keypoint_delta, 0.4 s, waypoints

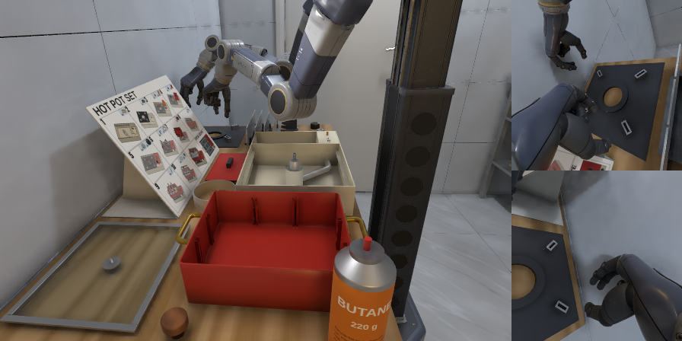R -267 276 1233, -13 98 16, -78 0 -62, 29, tips 15 25 124, 24 69 126, 6 69 125, -10 40 66, -22 39 59. L -136 278 1070, 0 100 0, 63 0 -78, 30, tips 15 -16 124, 15 -78 125, 6 -43 74, -10 -40 66, -21 -39 60. Base. Camera 399, -2 43 90, 100 5 0

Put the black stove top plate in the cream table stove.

R500546500t500500500i500500500m500500500r500500500l500500500 L501547500502499497496499504t500501500i500500500m500500500r500500499l501500499 B500500500
